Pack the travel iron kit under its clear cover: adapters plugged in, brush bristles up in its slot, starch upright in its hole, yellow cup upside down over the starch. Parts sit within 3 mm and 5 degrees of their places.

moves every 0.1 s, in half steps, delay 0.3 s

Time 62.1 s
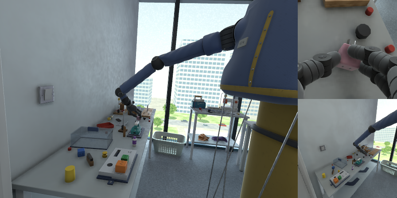C508 R480602615545573551587479455018t500479675i515509673m485529679e521465563

Rt500512496i500503501
Rt500511496m500482495
Ri500502501m500481495
Rt500510496m500480494
R503488490500502503500
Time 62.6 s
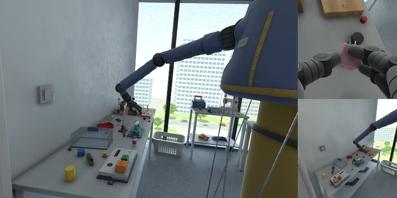C508 R480594615544573551587479455018t500479676i515510674m485529679e523459567

R504478475498502509500t500510497i500501500m500481494
R505462454497502518500
R508444430496504528500i500501500
R509434416494506534500e568434572
R508430408492508537500e572442568
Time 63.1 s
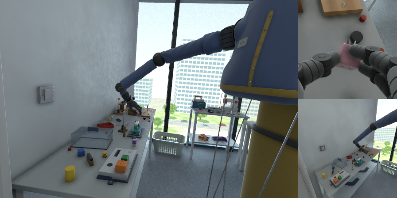C508 R480592612543575551587481454020t500478676i515511675m485529679e525457569

R507434402492508537500e569456558
R506440396491510538500e565470550
R506450394489510537500e555480540
R508456390489510537500e547486531
R508464388489510534500e536494522
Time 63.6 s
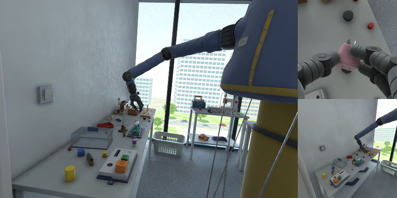C508 R481577591520587546587506451020t500477676i515512675m485528679e543440589

R508472385487510533500e527494518
R509484383487508533500e517502511
R507488382487508533500e508508503
R507492382486510532500e498508499
R507496382484510531500e492512494
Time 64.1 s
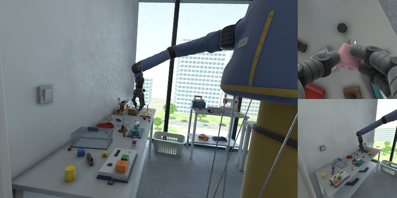C508 R482567562494593537576528442020t500477676i515512675m485528679e554436596

R508496385485508529500e483512487
R507496382485508526500e472516481
R507496382483510525500e465518476
R507496382485510523500e454522467
R508494385486508522500e448520463
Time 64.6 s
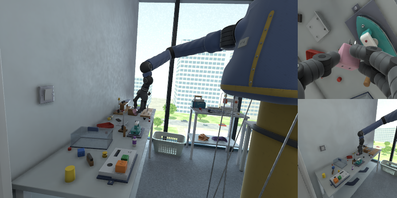C508 R483565532470591528561541432020t500477676i515512675m485528679e551438594

R508496385484508521500e445522453
R506496384483508519500e443526446
R507498386484508518500e439530438
R507502389485508516500t500510497i500501500e435530430
R508506395485508516500
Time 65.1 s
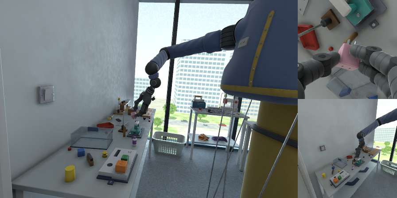C508 R484564501453586519546542421020t500477676i515512675m485528679e535443582

R507512399485508513500
R508518405485508513500e449536425
R508522410486508512500e440516411
R508526418487506510500e447512414
R507528422487506510500e466530426
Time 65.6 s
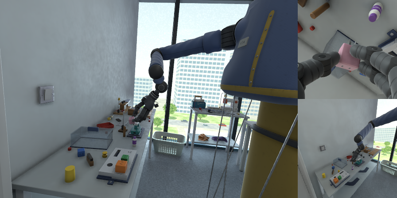C508 R484566473442581511533535413021t500477676i515513675m485528679e517452561

R506530429488506509500e481544440
R507534435488506509500e488548450
R508536438488504509500e493546457
R508536440490504507500e496544462
R508536440490504507500e500544467
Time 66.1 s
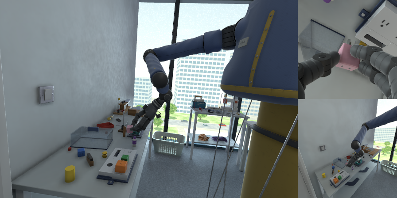C508 R485574451436576506524527407021t500477676i515513675m485528679e504459538

R506536439490504507500e507546475
R509536442490504507500e502536471
R510530447491504505500e491516465
R509520459492502504500
R508510473495500504500
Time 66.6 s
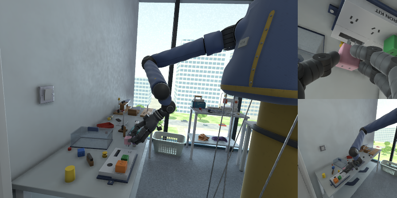C508 R485585436431572502518519404021t500477677i515513675m485528679e503475526

R505502486
R505496494
hold
hold
R509498495500502500500
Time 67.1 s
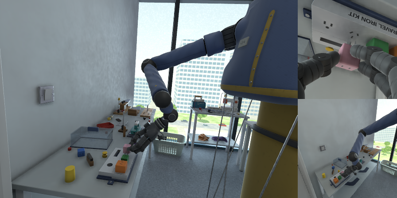C508 R486591428428570499515515402021t500477677i515513675m485528679e502479520

R512504494502502501500
R512510494504502501500
R509510495
R510512497502502501500e512520504
R504508495e503500502
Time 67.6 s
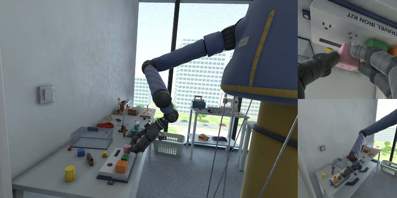C508 R487592427429570500515514402021t500477677i515513675m485528679e504483521

R505508496e492484491
R504502495
hold
R504498495
hold
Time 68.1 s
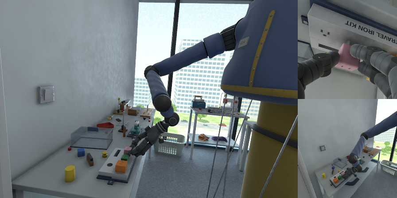C508 R487596427428569502513516402021t500477677i515513675m485528679e508490522

hold
Rt500508498m500486496
R504496495t500503499m500495499
R505496494t500499500i500501500m500501500
R505494494t500498500i500502500m500502500
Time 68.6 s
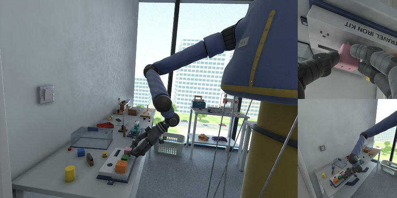C508 R487596427428569501514516402021t500477677i515513675m485528678e507489521

Rt500497500i500504500m500503500
R505494496t500496500i500505501m500504500
R506488495t500491500i500513502m500508500
R506478495t500493500i500514503m500508500e526528528
R506468495t500496500m500505499e549552545
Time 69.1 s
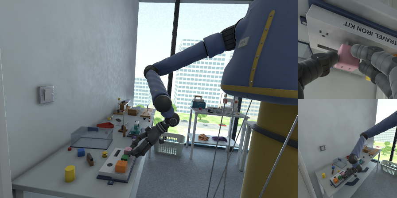C508 R488596427428569501514516402026t500474677i515515675m485530679e508490521

R505462496i500506501m500499499e562564550
R504458498497500500500m500495500e547534541
R499458502496500499500i500502500e519496537
R495466496493500500500e477442520
R498482493494500498500e438402505
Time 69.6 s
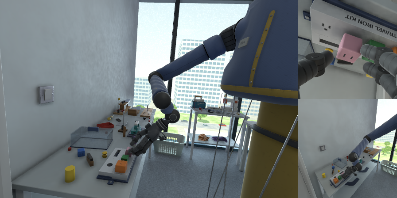C508 R488591427429570502514516402045t500466677i515530678m485537678e519503531

R496490499492500497500e422374493
R494494511494500495500e428370495
R493496515495500494500e449392504
R494496511493500492500e470414512
R494496508492500494500
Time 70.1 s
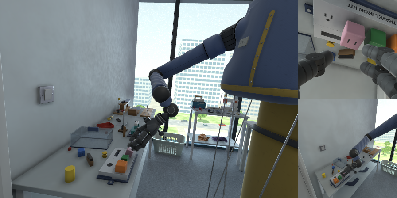C508 R486585427430571498514511402043t500466677i515532678m485532678e515492535

R490498513489500491500e488422531
R481504521483500487500e503416552
R476504522479500484500
R478502519483498487500
R486500512487498490500
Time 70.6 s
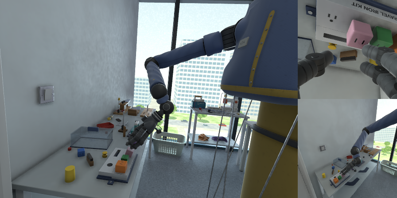C508 R484586431434575493514503401043t500466677i515532678m485532678e508471538

R495498504
hold
hold
hold
hold
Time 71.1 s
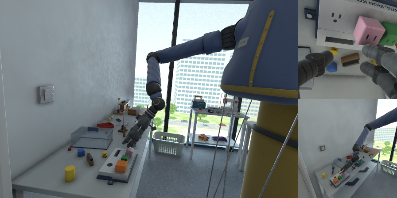C508 R479587435441579483513489402043t500466677i515532678m485532678e510461549

hold
R501498498
R501500498
hold
hold
